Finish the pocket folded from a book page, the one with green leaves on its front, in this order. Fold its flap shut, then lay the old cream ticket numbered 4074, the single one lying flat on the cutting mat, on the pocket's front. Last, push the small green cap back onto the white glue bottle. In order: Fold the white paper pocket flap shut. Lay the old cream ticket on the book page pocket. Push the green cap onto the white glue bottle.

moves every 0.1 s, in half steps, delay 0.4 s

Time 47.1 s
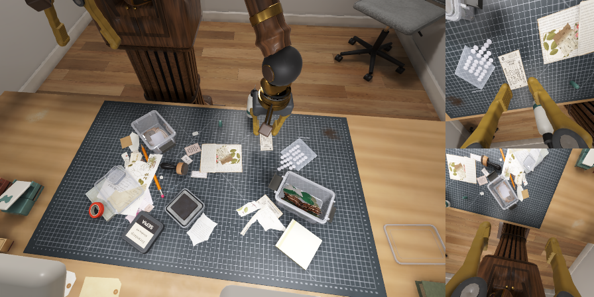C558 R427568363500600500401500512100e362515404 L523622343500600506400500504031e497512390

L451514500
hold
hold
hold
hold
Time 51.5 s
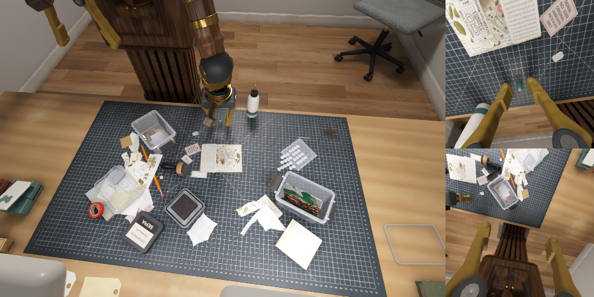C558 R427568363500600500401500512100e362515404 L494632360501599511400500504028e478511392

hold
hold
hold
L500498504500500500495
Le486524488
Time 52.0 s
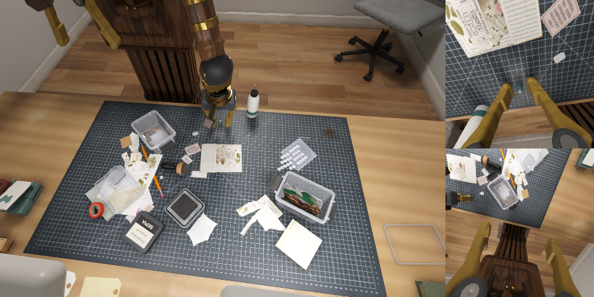C558 R427568363500600500401500512100e362515404 L494633360501599511400500504022e479511392

hold
L501498503
L501498503499500502497
hold
hold
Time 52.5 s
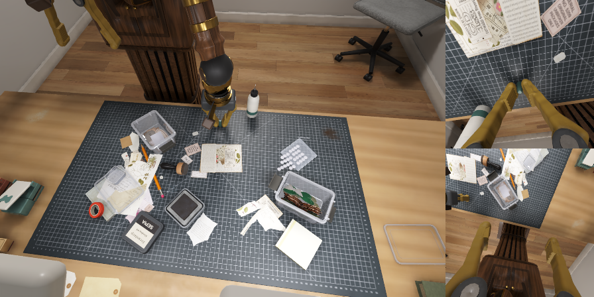C558 R427568363500600500401500512100e362515404 L494633360501599511400500504009e478511392

hold
L501498503498498499495
hold
hold
L501498503500500500500
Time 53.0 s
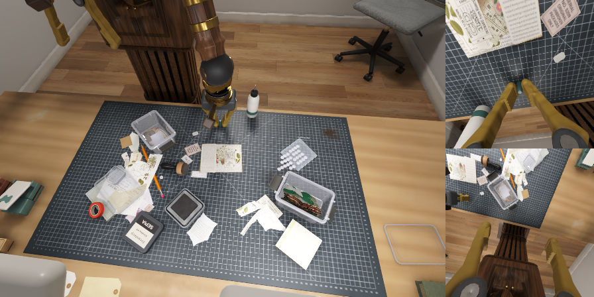C558 R427568363500600500401500512100e362515404 L494633360500599511400500504009e478511392

hold
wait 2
L502472505
L506444505
L517414511
L531398518
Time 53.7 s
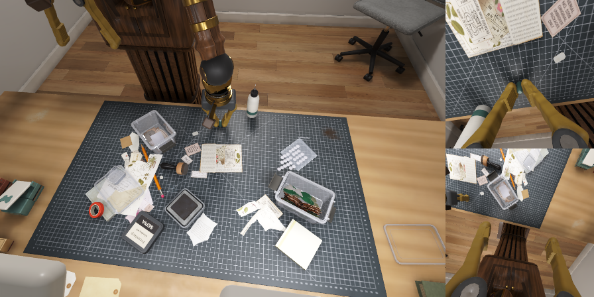C558 R427568363500600500401500512100e362515404 L494633360500599510400500503009e478511392

L544388524
L553386528e504452542
L558394531
L560410532
L565434532
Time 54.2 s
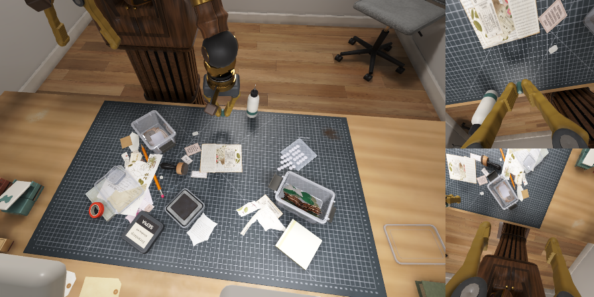C558 R427568363500600500401500512100e362515404 L497620362500600510400500504009e478503398

L568458534
L568478534
L564492534
L548500526
L528504516
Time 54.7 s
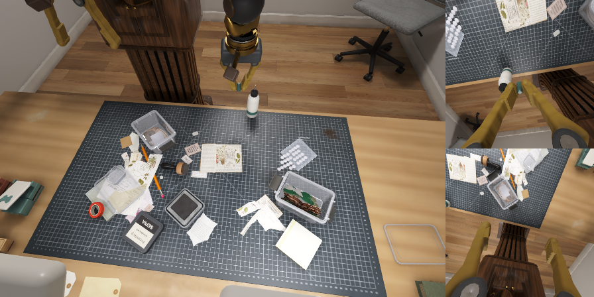C558 R427568364500600500401500512100e362515404 L507603366500600510400500503009e481491409

hold
hold
hold
hold
L502502501
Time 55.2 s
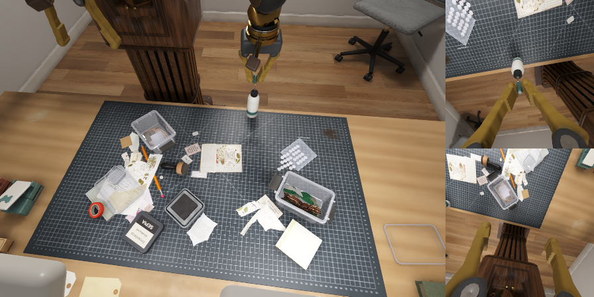C558 R427568363500600500401500512100e362515404 L518601371500599510400500503009e489489411

L503504499
L503510499
L502514501
L501518503
L501520503
L501520503
L501518503
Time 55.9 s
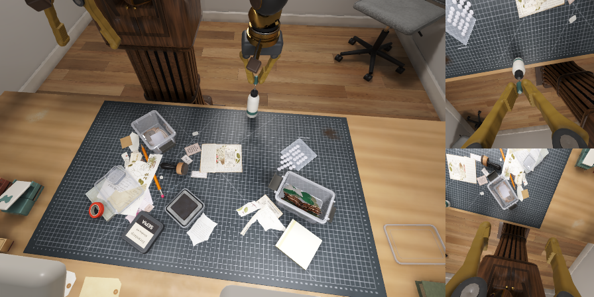C558 R427568363500600500401500512100e362515404 L519602371500599510400500503009e489490410

L501516503
L501514503
L501514503
L501512503
L500512504
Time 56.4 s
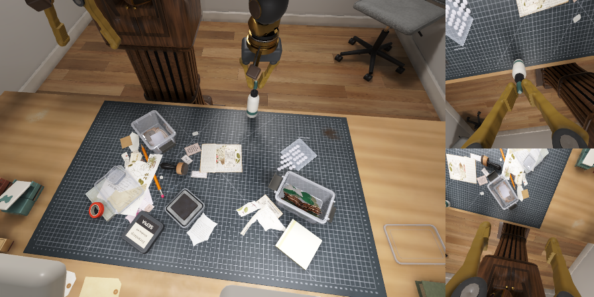C558 R427568363500600500401500512100e362515404 L519606371500599511400500503009e491492408

hold
hold
hold
hold
L501506503
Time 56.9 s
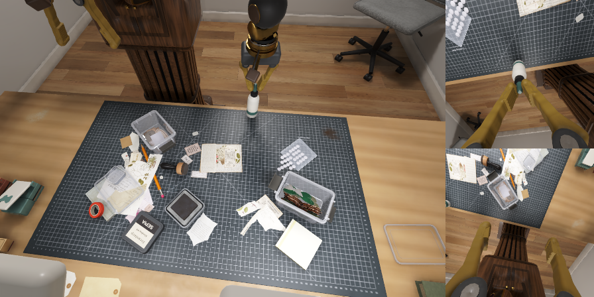C558 R427568364500600500401500512100e362515404 L519608371500599510400500503009e491493407

L501500503
L501496503
L500490504
hold
hold
L501494503
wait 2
L501502503
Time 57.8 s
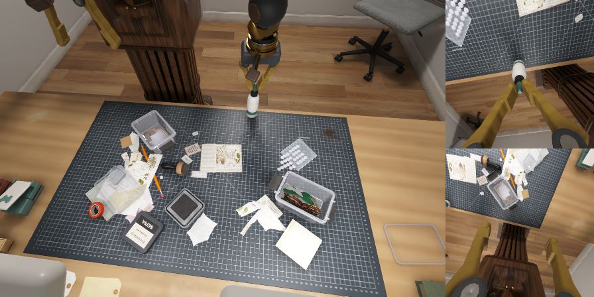C558 R427568363500600500401500512100e362515404 L519607371500599510400500503009e491492407

L501506503500500500510
hold
L501502503500500500515
hold
L501500503500500500507
L501498503
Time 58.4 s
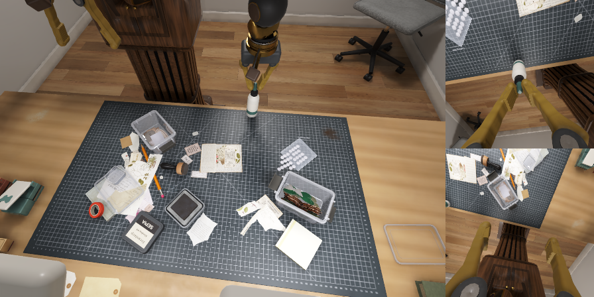C558 R427568363500600500401500512100e362515404 L519607371500599510400500503010e491492407

L501492503500500500515
L502470505
L503442504498500499520
L501414503e467484522
L500396504500500500513e464480529
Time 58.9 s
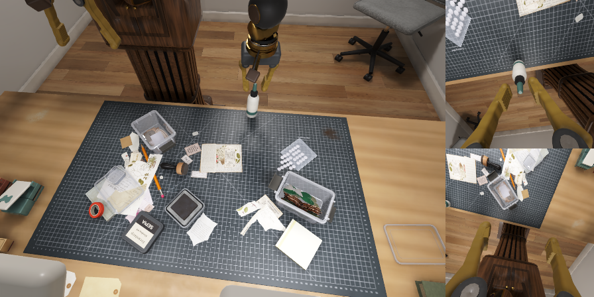C558 R427568363500600500401500512100e362515404 L519608371500599511400500503032e491493407

L500398504e467484526
L500414504
L500444504
L501470503
hold
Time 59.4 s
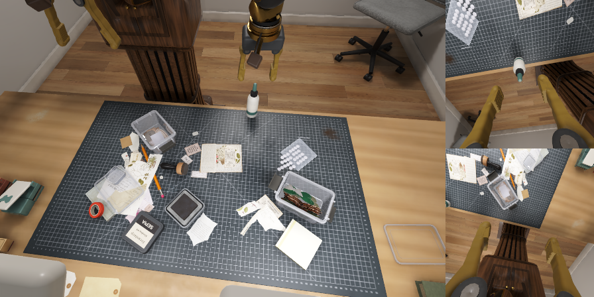C558 R427568363500600500401500512100e362515404 L519599371500599510400500504066e488488413

hold
hold
hold
hold
hold
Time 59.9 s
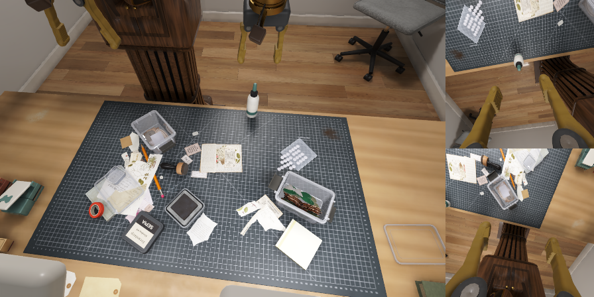C558 R427568363500600500401500512100e362515404 L519585371500599511400500503070e485484419

hold
hold
hold
hold
hold
